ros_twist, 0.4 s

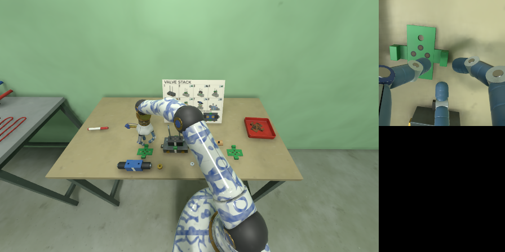R 502 417 57, -10 16 -98, 90 -41 -16, 31, tips 0 -24 147, 20 12 146, -20 12 146. Base. Head 0 48. Camera 19 151 732, 67 0 -74, 0 -100 0

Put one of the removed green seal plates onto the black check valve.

twist: {linear: {x: 0.000, y: 0.002, z: -0.055}, angular: {x: 0.00, y: 0.00, z: 0.00}}
gripper: {position: 0.033}
thumb: {thumb_x: 0.000, thumb_y: 0.000, thumb_z: 0.000}
index: {index_x: 0.000, index_y: 0.000, index_z: 0.000}
middle: {middle_x: 0.000, middle_y: 0.000, middle_z: 0.000}
cmd_vel: {linear: {x: 0.000, y: 0.000}, angular: {z: 0.000}}
head: {pan: 0.00, tilt: 0.00}
